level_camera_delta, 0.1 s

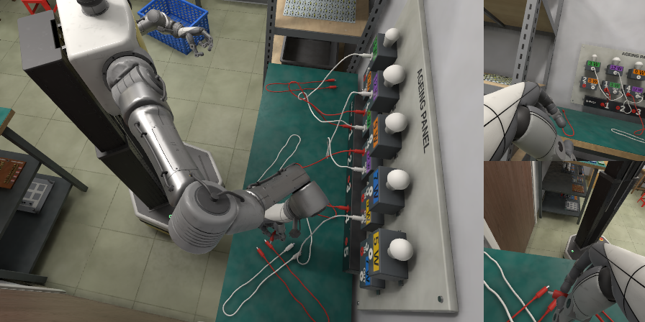R 77 952 206, 8 91 -40, -85 27 44, 0, tips 18 38 122, 19 60 124, 7 49 67, -11 47 60. L -173 929 981, 48 52 -71, -86 42 -27, 11, tips 17 -32 122, 18 -70 124, 7 -47 80, -11 -44 71. Base. Camera 1868, -2 90 45, 100 2 0

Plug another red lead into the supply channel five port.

R503497497499483494501t501506498i501495498m500499501r500500500 L500500500500500500501t500500500i500500499m500500500r500500500
